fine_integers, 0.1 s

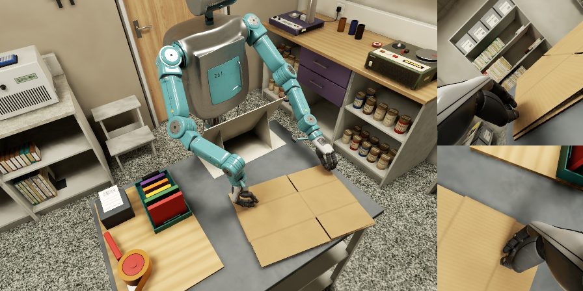R 588 -282 33, 48 56 -67, -43 -52 -74, 5, tips 15 35 125, 21 58 126, 4 52 122. L 683 94 27, 47 -12 -88, -85 20 -48, 5, tips 15 -39 124, 21 -59 126, 4 -59 126. Base. Camera 1027 -752 972, -58 43 -69, 65 76 -7
58848,-28200,3285,-21947,8031,-3584,464,1488,3504,12472,2141,5781,12561,445,5155,12229,68309,9423,2680,-17249,21791,-5695,483,1484,-3872,12361,2067,-5855,12564,425,-5856,12553,0,0,0

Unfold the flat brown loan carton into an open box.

58884,-28103,2678,-21959,8045,-3556,1034,1496,3477,12480,2144,5843,12579,348,6236,12708,68388,9454,2307,-17277,21789,-5638,966,1488,-3356,12450,2069,-5853,12565,424,-5921,12558,1,28,-1
